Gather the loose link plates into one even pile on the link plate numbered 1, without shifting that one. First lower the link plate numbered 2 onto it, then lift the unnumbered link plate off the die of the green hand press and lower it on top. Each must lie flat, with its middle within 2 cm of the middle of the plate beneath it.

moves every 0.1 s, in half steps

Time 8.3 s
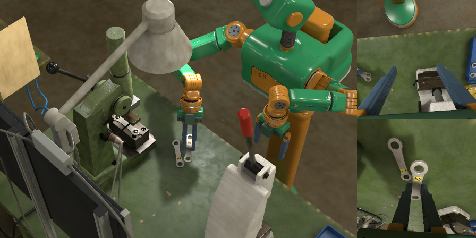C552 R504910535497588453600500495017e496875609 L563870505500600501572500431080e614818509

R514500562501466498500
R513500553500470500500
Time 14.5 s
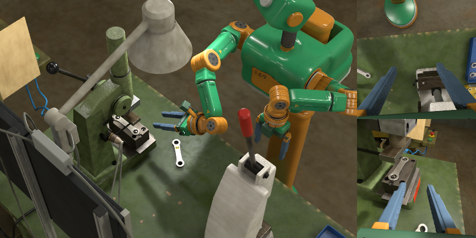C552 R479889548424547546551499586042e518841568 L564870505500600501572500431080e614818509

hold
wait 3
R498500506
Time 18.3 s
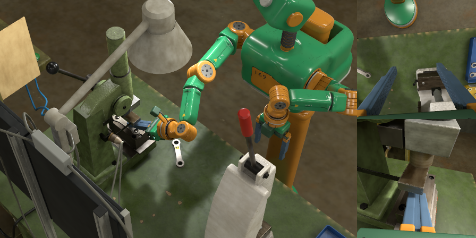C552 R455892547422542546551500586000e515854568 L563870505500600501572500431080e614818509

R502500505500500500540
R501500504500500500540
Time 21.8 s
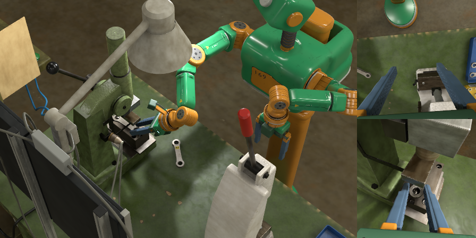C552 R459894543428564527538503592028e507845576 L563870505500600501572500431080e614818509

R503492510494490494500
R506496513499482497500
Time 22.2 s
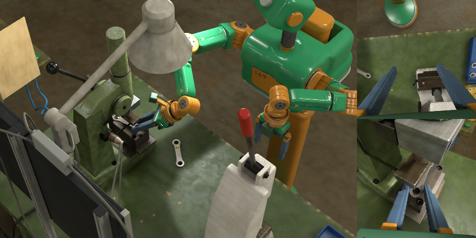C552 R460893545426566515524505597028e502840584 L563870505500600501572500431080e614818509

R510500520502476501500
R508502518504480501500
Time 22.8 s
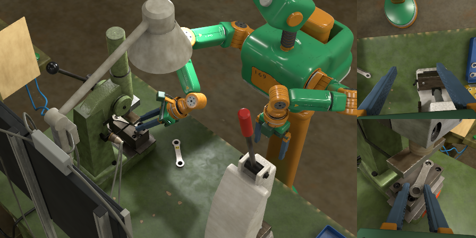C552 R462895548420559508510501599028e499839590 L563870505500600501572500431080e614818509

R502504501
hold
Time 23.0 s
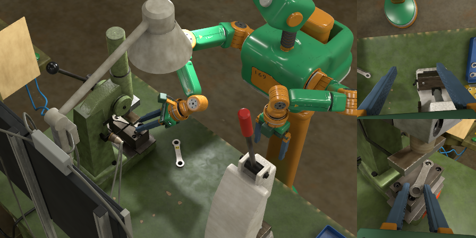C552 R462896548419558508511501599028e499840588 L563870505500600501572500431080e614818509

hold
R503500503
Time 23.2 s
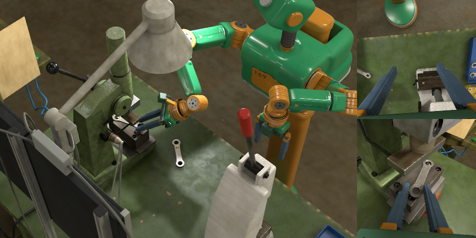C552 R462895548419558508510501599028e499840588 L563870505500600501572500431080e614818509

hold
R501500503
R501498503
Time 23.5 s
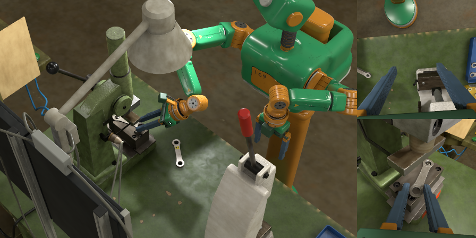C552 R462896548419558508510501599028e499840588 L563870505500600501572500431080e614818509

R501498503500500500510
R501498503500500500509
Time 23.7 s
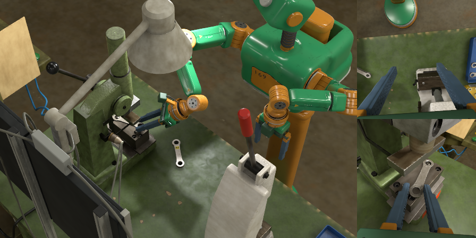C552 R462895548419558508510501599036e499840589 L563870505500600501572500431080e614818509

hold
hold
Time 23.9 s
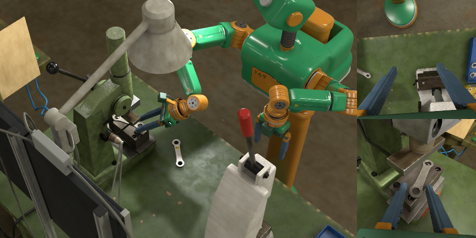C552 R462895548419558508511501599037e499840589 L563870505500600501572500431080e614818509

R499494502501502503500
R499484504501504503500
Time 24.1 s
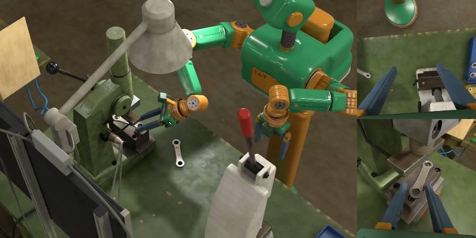C552 R462894548418557509511500599037e500840588 L563870505500600501572500431080e614818509

R494482506502512507500
R488490509502522511500
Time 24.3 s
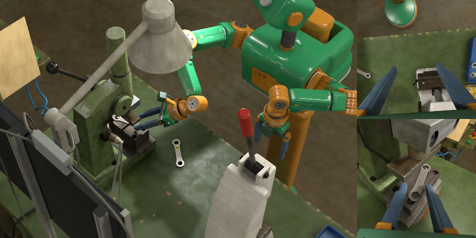C552 R461893549417555514517500599037e500839587 L563870505500600501572500431080e614818509

R486498510503526516500
R483500511505528517500
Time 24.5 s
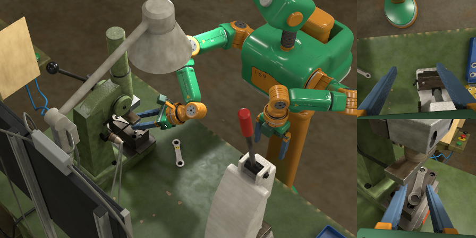C552 R459893550416550524527500596037e502842583 L563870505500600501572500431080e614818509

R485502512505526515500
R490506511504522512500
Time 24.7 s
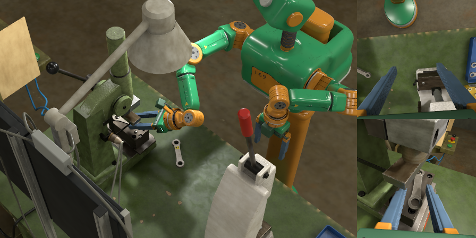C552 R457893551417545533536499593037e504845579 L563870505500600501572500431080e614818509

R493508508503514510500
R494512506501506504500
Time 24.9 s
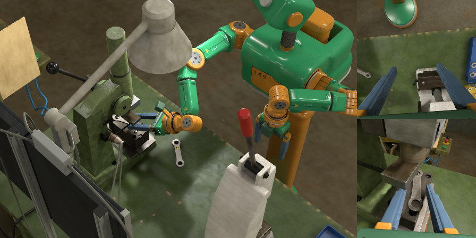C552 R456894551417542537541499591037e506848576 L563870505500600501572500431080e614818509

R496512505
hold
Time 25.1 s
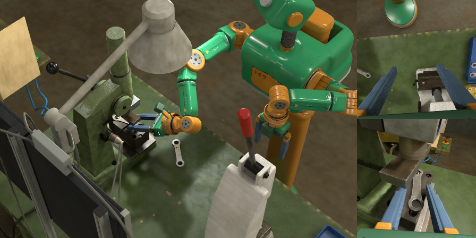C552 R456896551417542537541500591037e506849576 L563870505500600501572500431080e614818509

R501500503500500500500
hold
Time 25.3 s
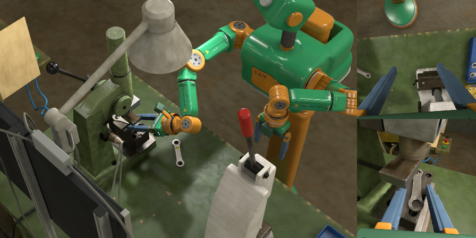C552 R456895551417542537541500591037e506849576 L563870505500600501572500431080e614818509

hold
R501500503500500500463
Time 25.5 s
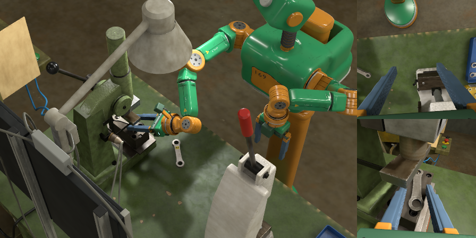C552 R456895551417542537541500591037e506849576 L563870505500600501572500431080e614818509

hold
hold
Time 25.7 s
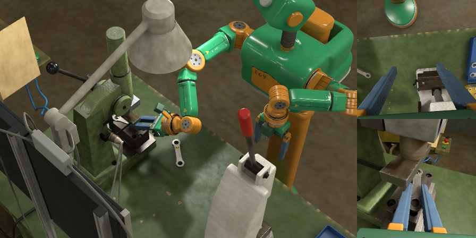C552 R456895551417542538541499591017e506849576 L563870505500600501572500431080e614818509

hold
R501496503499500502500
R501490504501500504500
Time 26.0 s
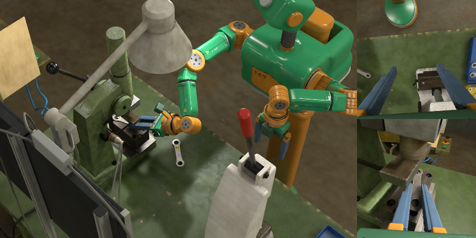C552 R456895551417542537541500591017e506849576 L563870505500600501572500431080e614818509

R501486504502500505500
R501484503504500506500
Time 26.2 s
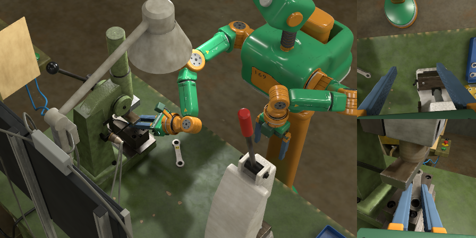C552 R456894551416540538541500591017e506849576 L563870505500600501572500431080e614818509

R504486501502500505500
R508490503
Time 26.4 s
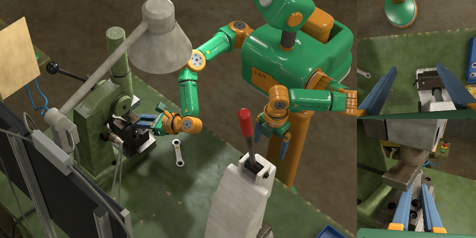C552 R456892551416538538541499591017e507848575 L563870505500600501572500431080e614818509

R519492511
R537492522
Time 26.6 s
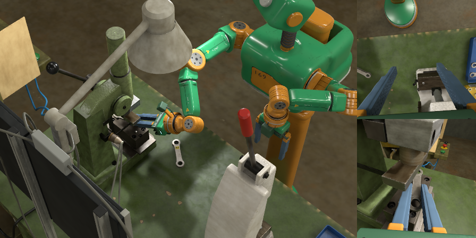C552 R457892552415538538541500591017e507847576 L563870505500600501572500431080e614818509

R552490521501494498500
R561490507498484493500e498468510
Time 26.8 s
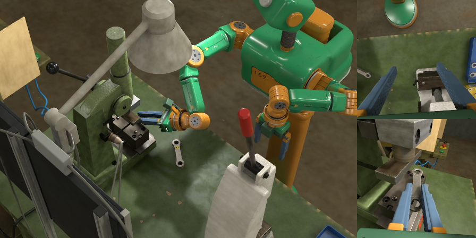C552 R463891554415538536538500592017e505845578 L563870505500600501572500431080e614818509

R554492492497476490500e505458508
R535494479497470490500e505462510
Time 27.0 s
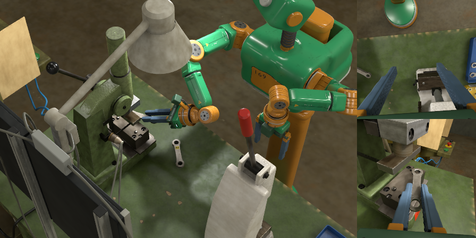C552 R469890553413541527530500595017e506840579 L563870505500600501572500431080e614818509

R519494471495466490500
R511494470495464490500
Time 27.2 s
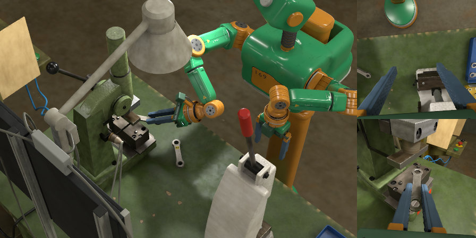C552 R471889549412545515517500598017e505837581 L564870505500600501572500431080e614818509

R508494471495464492500
R508494471495464492500
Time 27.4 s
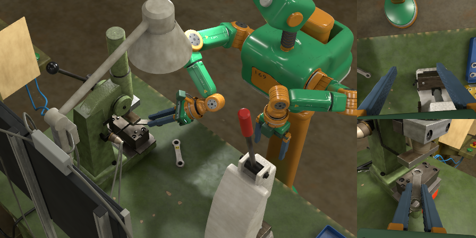C552 R472889546412548503504502600017e504835584 L563870505500600501572500431080e614818509

R508492471495464492500
R508492471497464490500
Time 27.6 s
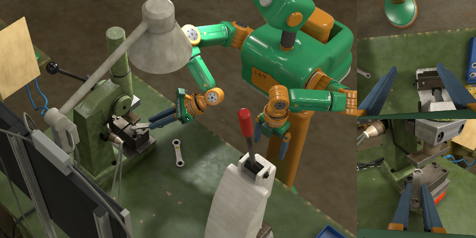C552 R473888542414551490491504599017e502833588 L563870505500600501572500431080e614818509

R508494471497464490500
R508494471496462492500
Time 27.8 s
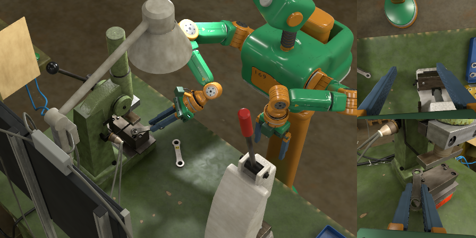C552 R473887539419554478477505597017e501832592 L563870505500600501572500431080e614818509

R508494473498462493500
R509494474500462494500
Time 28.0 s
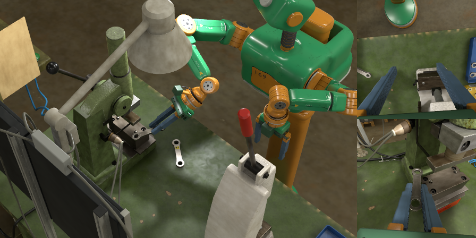C552 R474887536424556466464507593017e499831597 L563870505500600501572500431080e614818509

R511496474499462496500
R511498474499462497500
